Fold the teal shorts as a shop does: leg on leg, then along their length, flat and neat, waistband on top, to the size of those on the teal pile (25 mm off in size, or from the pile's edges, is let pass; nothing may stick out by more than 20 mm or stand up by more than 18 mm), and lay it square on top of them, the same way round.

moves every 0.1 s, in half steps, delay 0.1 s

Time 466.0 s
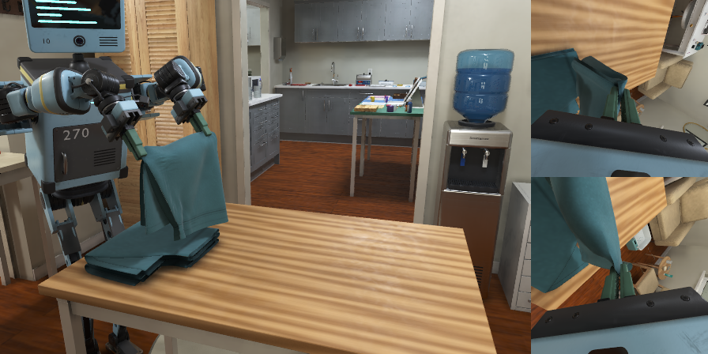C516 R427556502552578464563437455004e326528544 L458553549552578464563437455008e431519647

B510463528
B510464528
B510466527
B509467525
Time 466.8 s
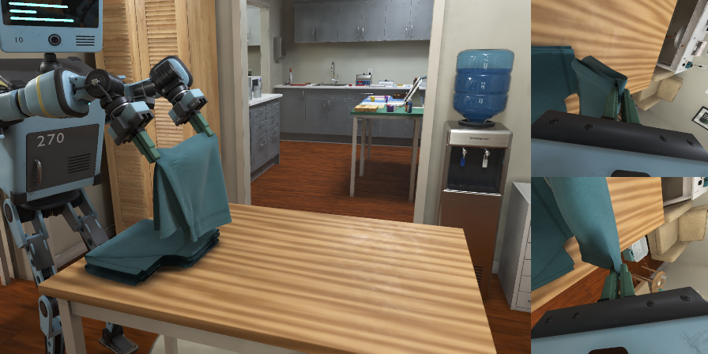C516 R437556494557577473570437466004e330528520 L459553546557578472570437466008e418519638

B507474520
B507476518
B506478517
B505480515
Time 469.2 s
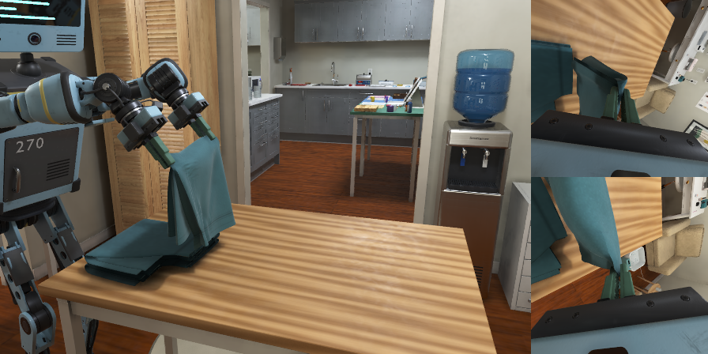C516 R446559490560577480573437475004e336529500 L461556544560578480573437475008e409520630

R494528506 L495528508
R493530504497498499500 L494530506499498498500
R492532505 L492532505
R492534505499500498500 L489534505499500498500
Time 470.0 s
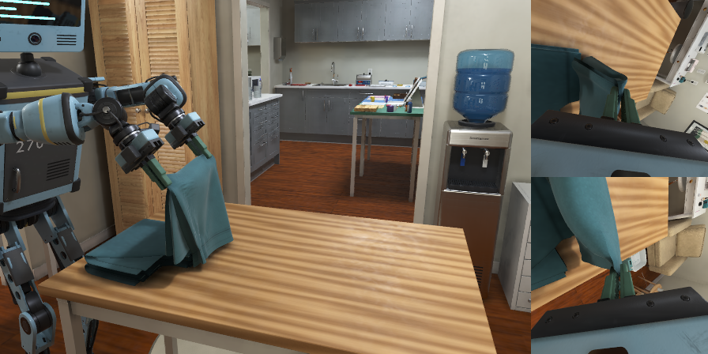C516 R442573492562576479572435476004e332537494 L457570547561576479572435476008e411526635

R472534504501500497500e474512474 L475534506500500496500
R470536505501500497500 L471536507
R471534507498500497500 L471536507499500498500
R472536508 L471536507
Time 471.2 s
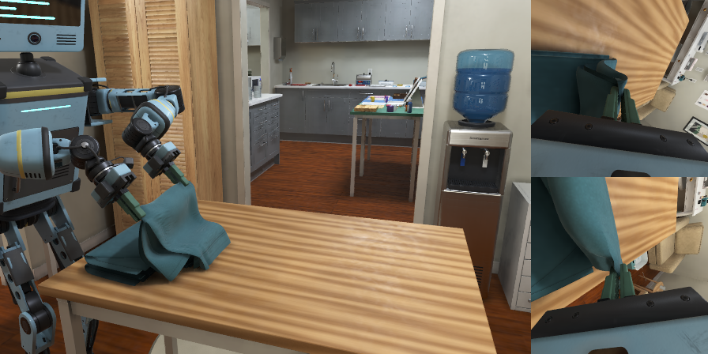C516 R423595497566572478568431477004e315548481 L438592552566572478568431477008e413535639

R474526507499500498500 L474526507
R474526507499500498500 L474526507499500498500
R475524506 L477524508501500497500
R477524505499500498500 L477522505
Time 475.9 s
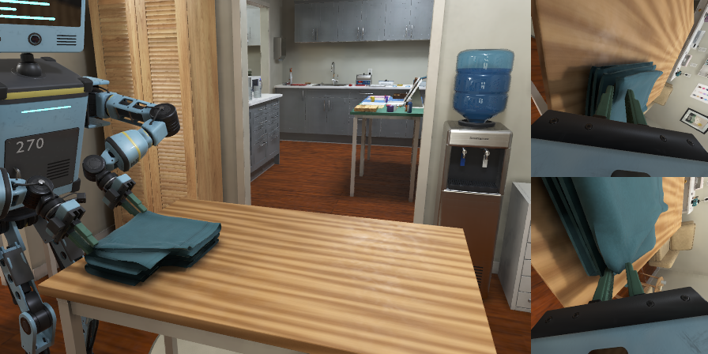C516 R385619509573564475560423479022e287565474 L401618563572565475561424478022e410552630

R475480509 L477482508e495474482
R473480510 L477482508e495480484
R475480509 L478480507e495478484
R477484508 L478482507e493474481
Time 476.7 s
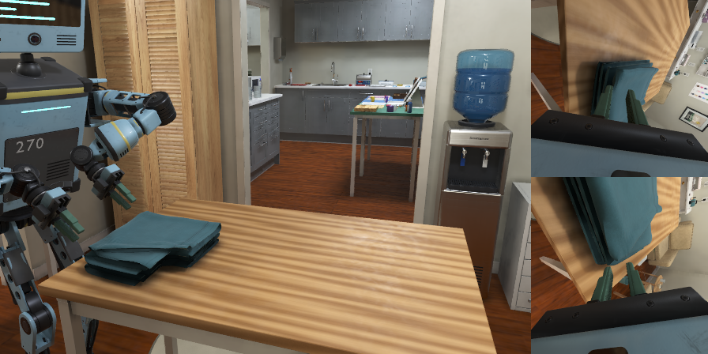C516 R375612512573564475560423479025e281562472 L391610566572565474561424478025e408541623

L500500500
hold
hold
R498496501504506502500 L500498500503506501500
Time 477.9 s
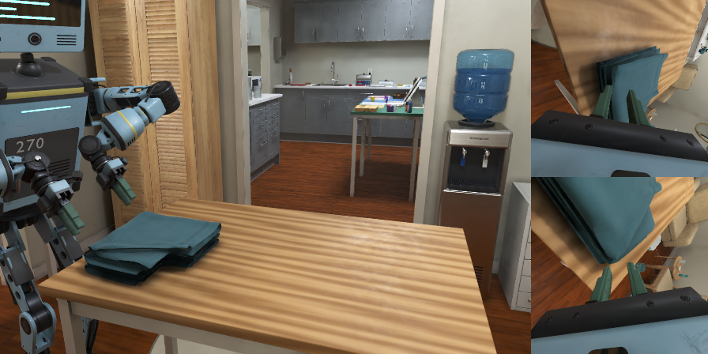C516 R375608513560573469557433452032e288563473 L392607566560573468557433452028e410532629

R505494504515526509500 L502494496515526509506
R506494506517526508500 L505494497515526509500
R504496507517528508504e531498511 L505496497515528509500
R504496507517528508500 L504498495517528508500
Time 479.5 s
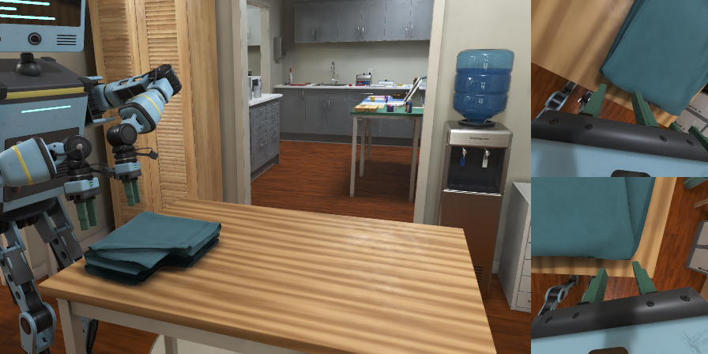C516 R381609518513598482499482402048e310568484 L396609562513597482500481402046e411518637

R507508503514524507500 L505510497516526506503
R507508503513522506500 L505510497514524507500
R506510501512520504503 L502510496513522506500
R503510501512520504500 L503508498512520504500
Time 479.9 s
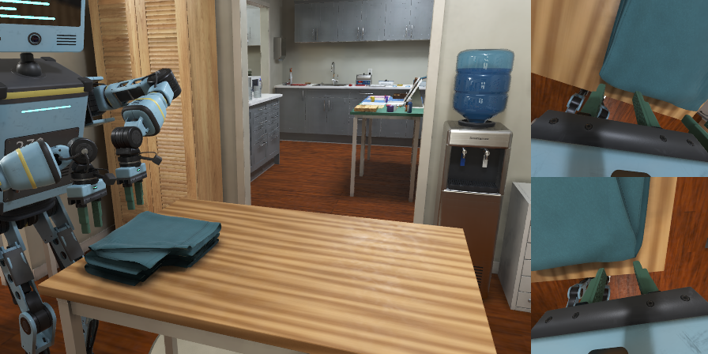C516 R382611518505599491482492402051e312570486 L397611561505599491482492402049e411521634

R503508501510518505500 L504508500510518505500
R503508501510516505500 L503508498508516505500
R503508501508514505500 L502508499508512505503
R502504499504508502500 L502506499506508501500
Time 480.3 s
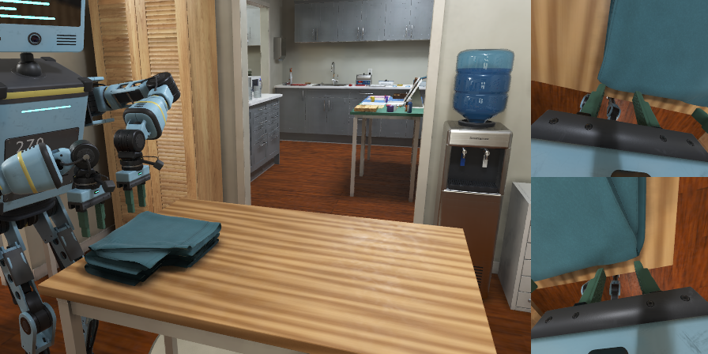C516 R383613518500600499469499405051e313571487 L398613561501600498469498405051e410525632

hold
L500500500500500500500
hold
hold
hold
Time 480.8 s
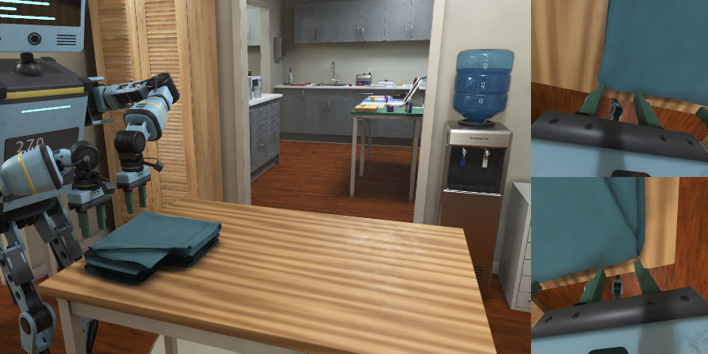C516 R383613518500600500467500406051e313572488 L398613560500600500467500406052e410526630

R503504501 L500504500
R507510500 L502510499
R512516500 L503516498
R513520499 L503520498
R513524499 L503524498
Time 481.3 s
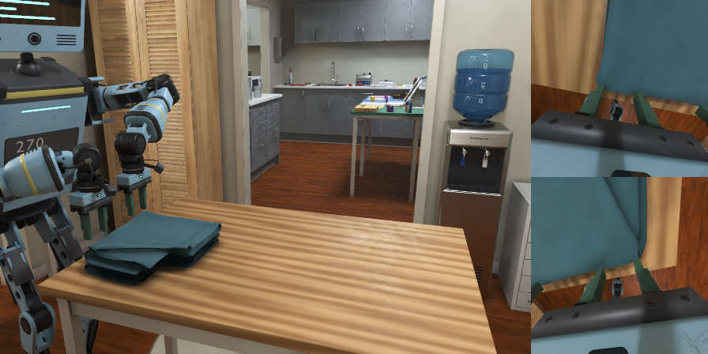C516 R384615518500600500467500405051e314572488 L398615560500600499467499406052e410527630

R511528498 L502528499
R506528498 L502528499
R503526501 L502526499500500500497
R503522501 L502522499500500500496
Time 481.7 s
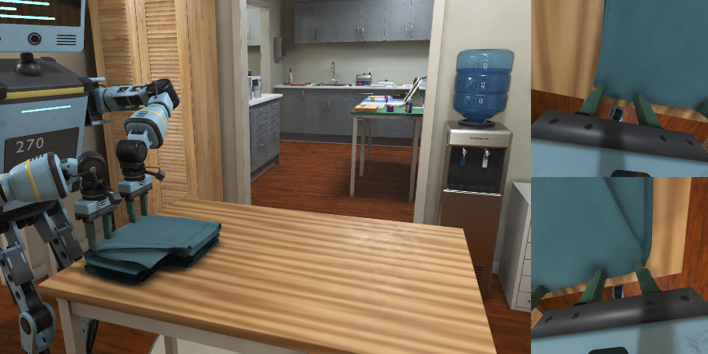C516 R387621518500600500467500405051e315574490 L398621560500600500467500406052e410531629

R500520500 L499520503500500500510
R500518500 L500516504501500502503
hold
L501516502
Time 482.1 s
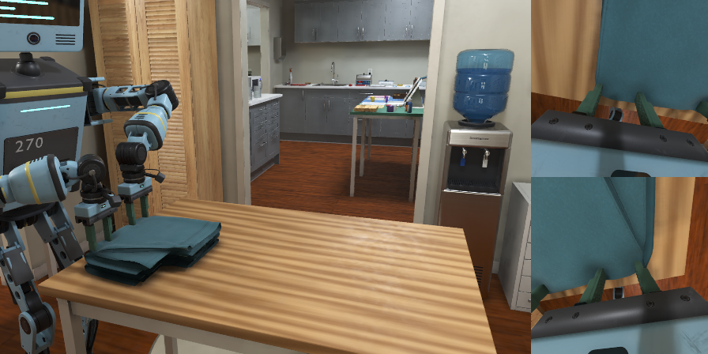C516 R387622518501600500467501405051e314575491 L398622560501600499467499406056e410532628

hold
L502516503
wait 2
L502516503503498501500
hold
R500516500
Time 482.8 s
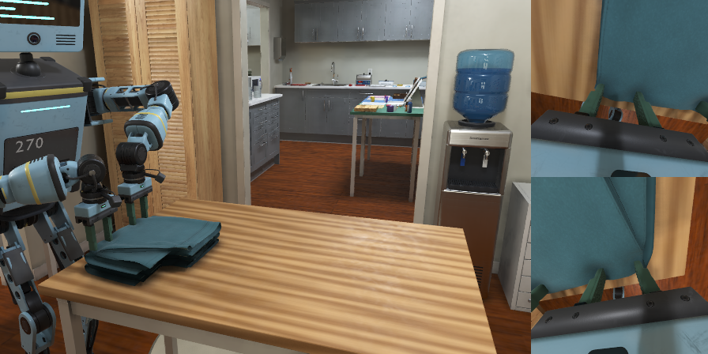C516 R387622518501600501467501405051e314575490 L398622559501600499467499405052e410532628

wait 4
R500508500 L502508503
R501498497 L501498502
R500490496 L499490498
R497482492 L500482496503500501500
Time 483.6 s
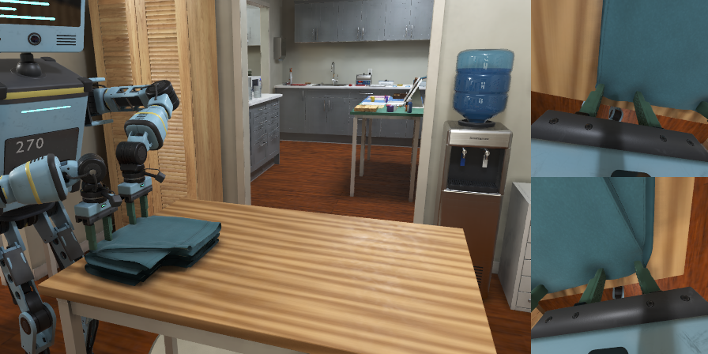C516 R387621518500600500468500405051e314575490 L398621559500600499467499405052e410531628

R496478491 L497478492
R495480489 L496480491
R497486488 L495488492
R498492489498502501500 L496492491501500502500
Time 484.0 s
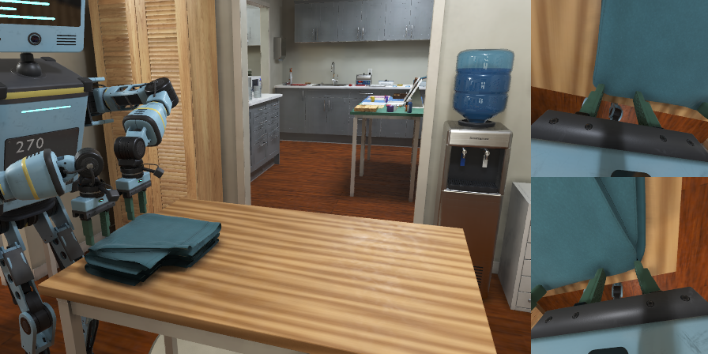C516 R386617515500600500467500405051e314573489 L398617558500600500467500405052e409529628

R497496492 L497496492
R497498495 L497498495
R498500497
hold
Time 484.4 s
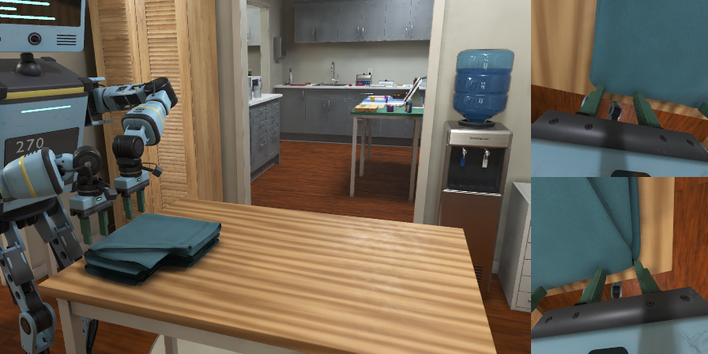C516 R386616514500600499466499406051e314572488 L397616556500600501467501405052e409529626

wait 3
L500502500
R500504500
L500502500
hold
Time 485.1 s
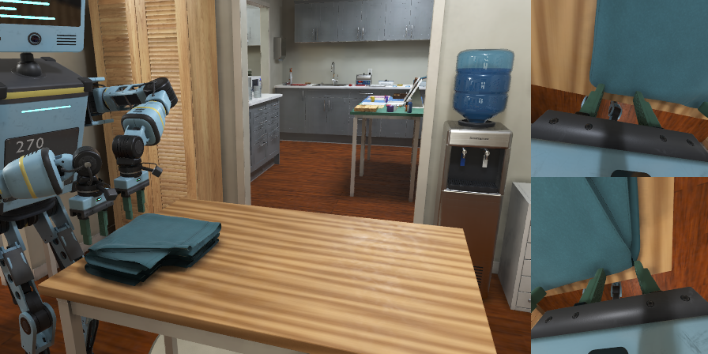C516 R386616514499600499466499406051e313572488 L397616556500600501467501405052e409529626

L500502500
hold
R500500500
R498494497 L497502495
R496490491500500500497 L495504492
R496488483 L493510490
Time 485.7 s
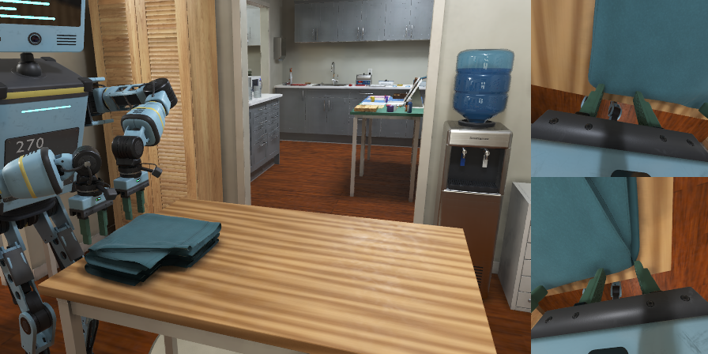C516 R385615513500600499466499406051e313572488 L397616556499600501467500405052e408529626

R497486481501498502495 L493516490
R498484478 L496522493
R501486476500500500500 L498526497499502498500
R502488473 L499528498
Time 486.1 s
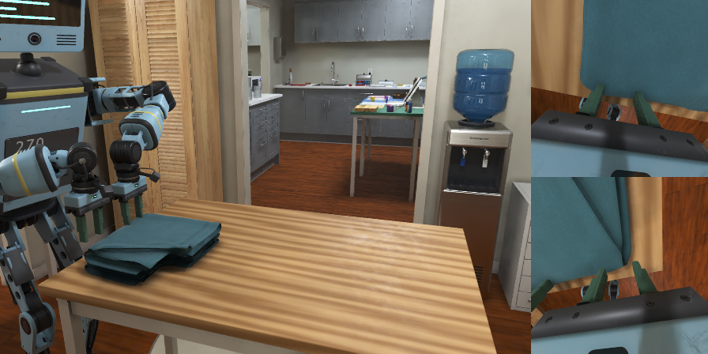C516 R385612509499600500467499405045e312570486 L396620554500600501467501406052e408532623

R502488470502500499495 L499524498
R504488469 L500518500
R507490470 L500518500
R510492467
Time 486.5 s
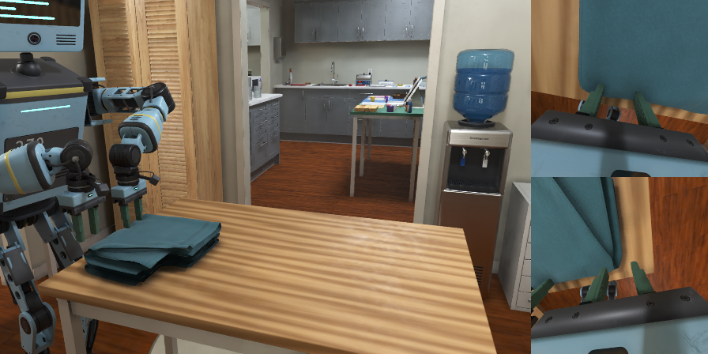C516 R385609502500600500467500405040e311568485 L396622554501600500467500406052e407533623

R510494467500500500495
R510496467
R511496469 L500516500
R510496472 L499506498
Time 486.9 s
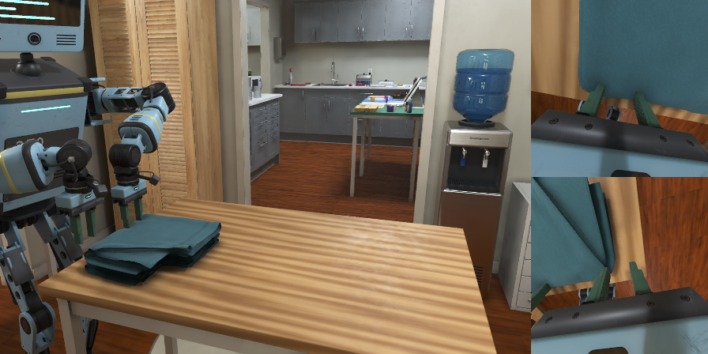C516 R387608496499600500467500406035e312566484 L396622554501600500467500406052e407533623

R510498475500500500496 L500494496
R509498477 L498482489
R509498480 L496472483500500500494
R507498486 L493470478
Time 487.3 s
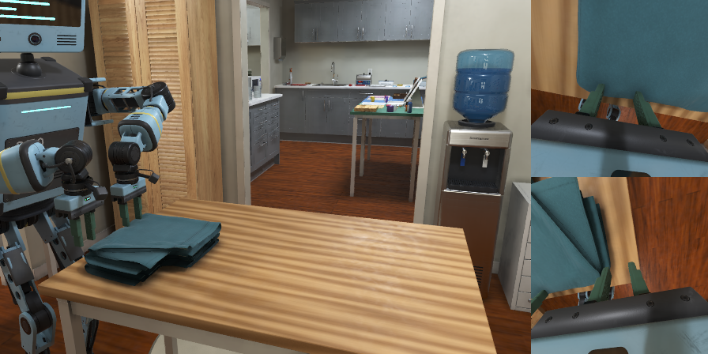C516 R389607490499600500467500405031e313564484 L395619552500600500467500406052e407532622

R505500490 L493474474501500502491
L493482467
R501502497 L491490460500500500493e479498468
L489500462e477502465
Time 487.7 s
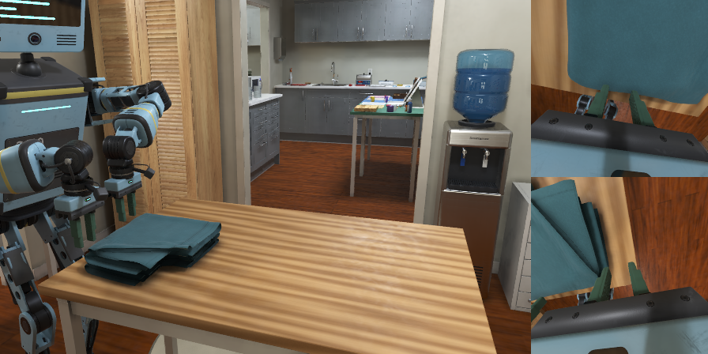C516 R390607488499600500467500405031e314564484 L394614546500600501467501406031e405531618

L491506460
L492518465
L493522471
L495528477
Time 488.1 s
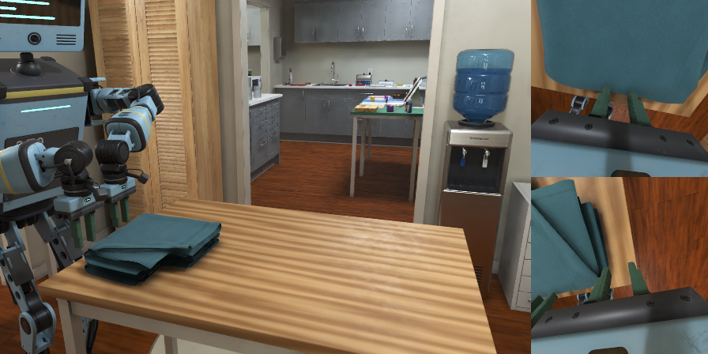C516 R390607488499600500467500405031e314563484 L392616538500600501467501406030e400533610

L496532483499500498497
L498530489
L498526494
L499520498
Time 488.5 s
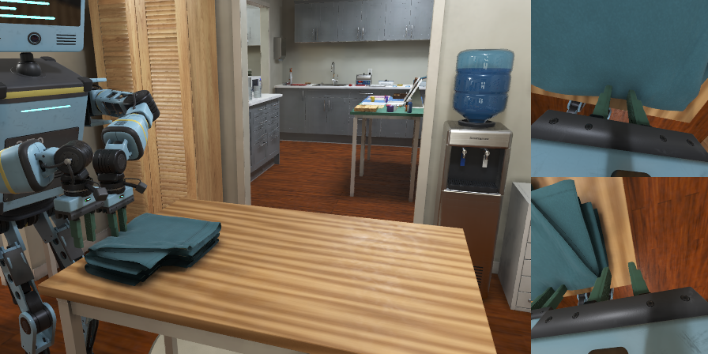C516 R390607488499600500467500405031e314563484 L391622535500600501467501406027e397538606

hold
hold
hold
hold
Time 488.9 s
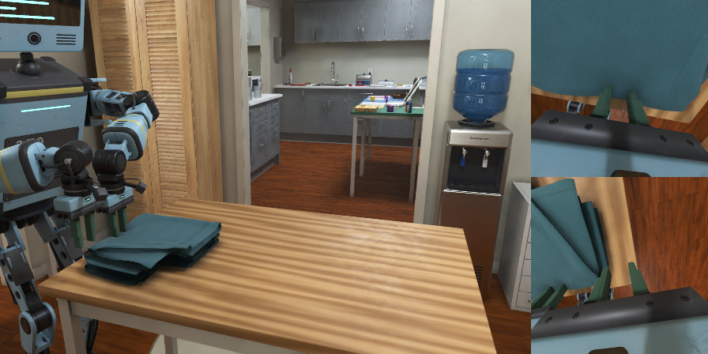C516 R390607488499600500467500405031e314563484 L391622535501600500467501406027e396538606

L499516498
L500506500
L500494500
L502482503
L504472509499498503503
L507468515500490500500
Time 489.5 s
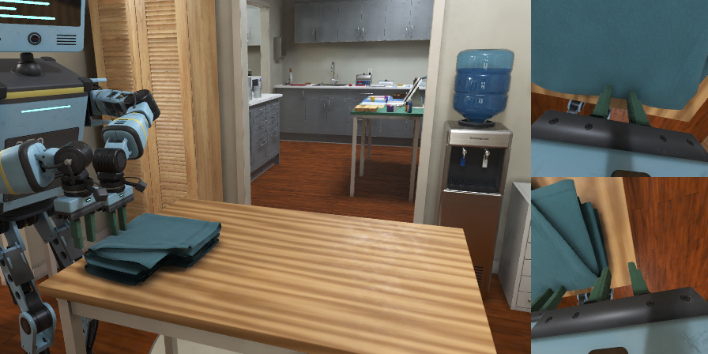C516 R390607488499600500467500405031e314564484 L391620535501600501467501406027e397537607

L510472520500480500503
L512476523500474500500
L512482526500474500500
L513486527500474500500
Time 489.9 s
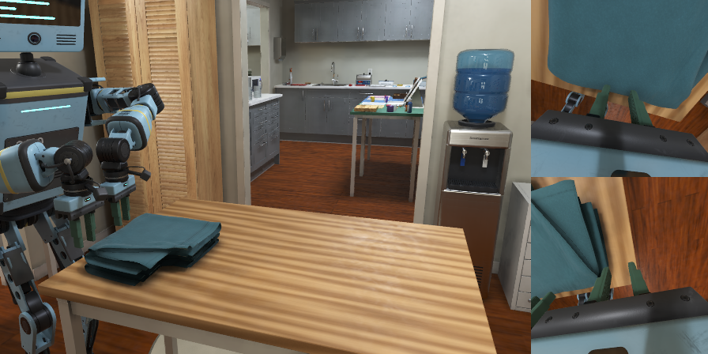C516 R390607488499600500467500405031e314563484 L393614539500600500479500402034e400532611

L513490527501474502505
L512494526501476502500
L512496523500478500500
L509498518500482500500
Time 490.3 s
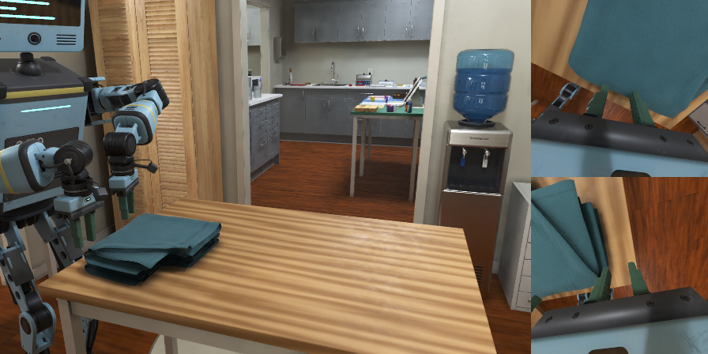C516 R390607488499600500467500405031e314563484 L396611545500600501499501400039e404529617

L506500513500486500500e505490511
L504502507500492500500e501492502
hold
L500500500
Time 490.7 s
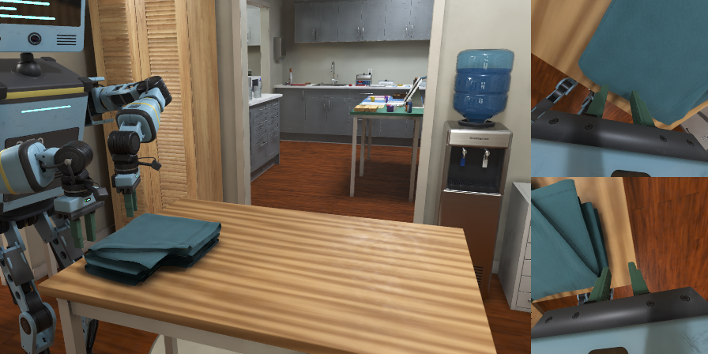C516 R390607488499600500467500405031e314564484 L398611548500600500509500400039e405527619

hold
L500500500500498500500
L502500503500492500500
L504500507500486500500
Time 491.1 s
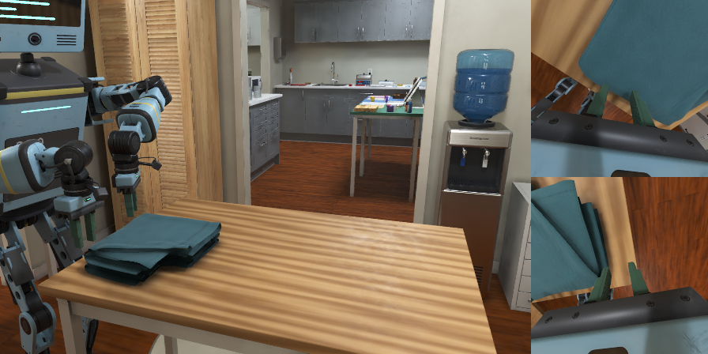C516 R390607488499600500467500405031e314564484 L398611548500600500511500401039e405527619

L507498510500482500500
L508498512500478500500
L510500512500474500500
L511500514500472500503
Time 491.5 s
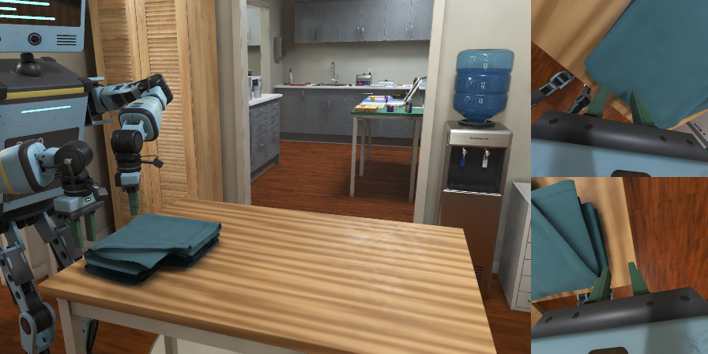C516 R390607488499600500467500405031e314564484 L399611550500600501526501403039e406526621

L515498516500472500500
L516500518500470500500
L517502520500468500500
L517502520499468498500
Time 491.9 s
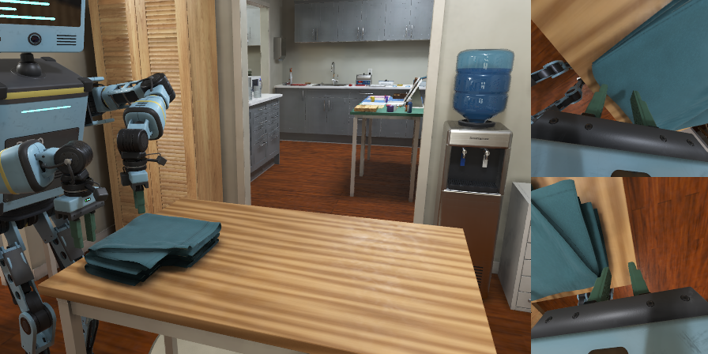C516 R390607488499600500467500405031e314564484 L403611554500600501547501412042e407525624

L519502519499468498500
L517502520500468500500
L517504520500466500500
L516506518500466500503e503492512
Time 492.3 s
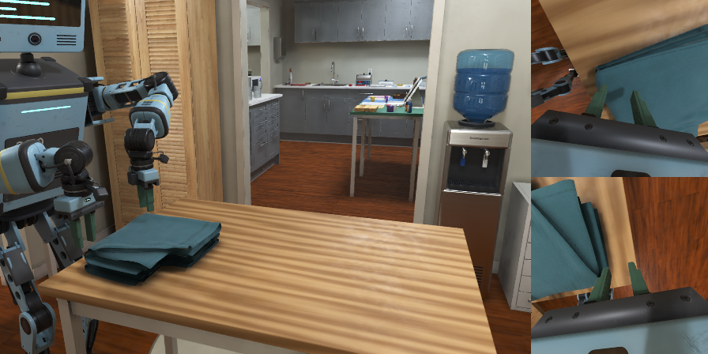C516 R390607488499600500467500405031e314564484 L407611558500600500567500426042e409524628

L517506515500468500500
L513504513500470500500
L510506512500470500500
L508506509500472500500
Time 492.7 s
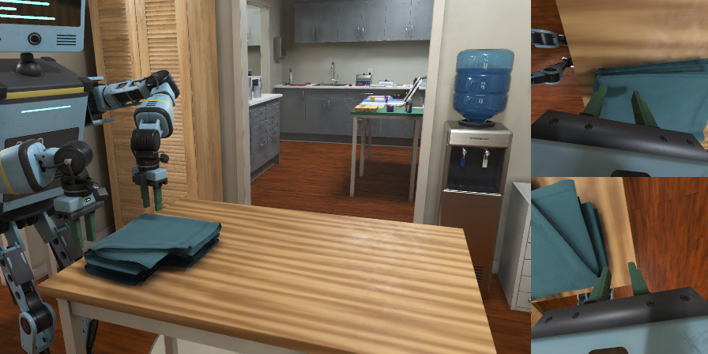C516 R390607488499600500467500405031e314564484 L410612561500600500583500445045e410523631

L506508506500476500500
L505508504500478500500
L504506502500480500500
L501506502500482500500
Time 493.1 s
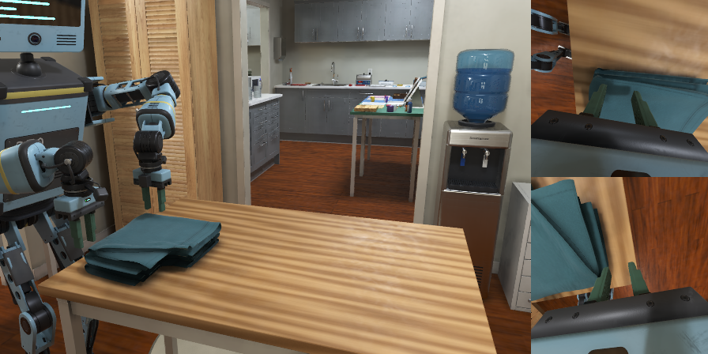C516 R390607488499600500467500405031e314564484 L411614562500600500592500461045e410523632

L500516500
L500524500
L500530500
L500534500
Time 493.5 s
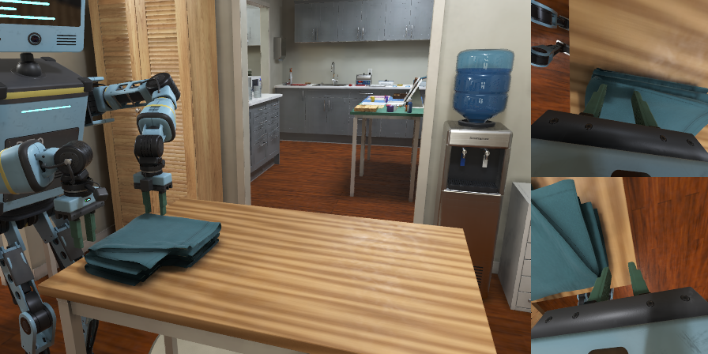C516 R390607488499600500467500405031e314564484 L411618563500600500594500467045e410525631

L500534500
L500528500
L501520502
hold
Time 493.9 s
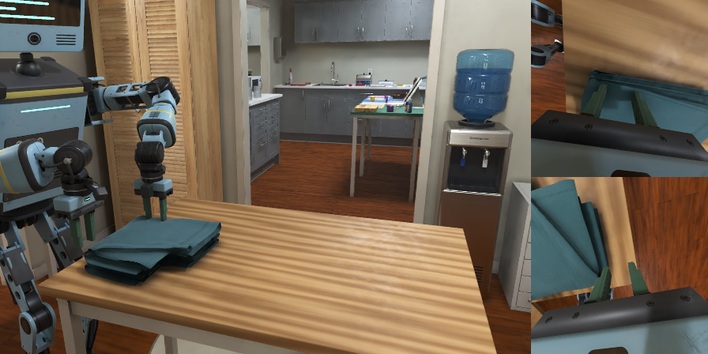C516 R390607488500600500467500405031e314563484 L411622562500600500594500467044e410529630

hold
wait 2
L499518503
L499508503
L499496503
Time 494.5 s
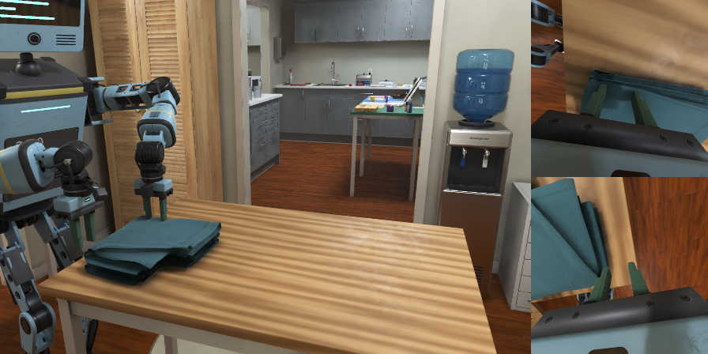C516 R390607488499600500467500405031e314564484 L411622562500600500594500467044e410529630

L498484504e497480499
L497474507
L495470508
L498472508
